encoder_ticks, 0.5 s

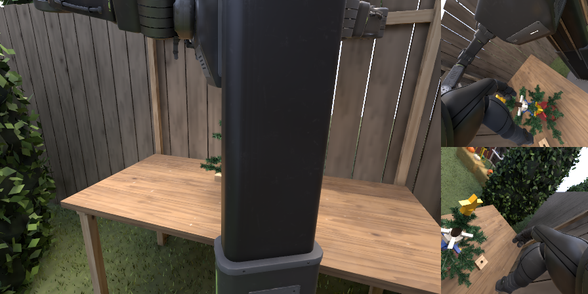R joints 100 59 -95 100 116 -57 -36, 524 -189 542, 6 3 -100, 33 94 5, 70, tips 12 -2 104, 20 81 106, 5 80 105, -8 34 55, -18 33 50. L joints 117 64 -99 125 133 -67 -63, 363 141 601, 20 -7 -98, 44 90 2, 70, tips 12 2 105, 20 -80 105, 6 -81 105, -8 -34 56, -18 -33 50. Torso joints 914. Base. Camera -531 177 541, 94 -16 -29, -17 -99 0
3183,2718,963,3182,3364,1398,1633,70,12,-2,104,20,81,106,5,80,105,-8,34,55,-18,33,50,3378,2778,921,3472,3560,1283,1327,70,12,2,105,20,-80,105,6,-81,105,-8,-34,56,-18,-33,50,914,0,0,2048

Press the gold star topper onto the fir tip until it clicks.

3189,2698,939,3146,3311,1408,1754,70,12,-3,104,20,81,106,5,80,105,-8,34,55,-17,33,49,3378,2778,921,3473,3560,1283,1327,70,12,2,105,20,-81,105,6,-81,105,-8,-34,55,-18,-33,50,914,0,0,2048
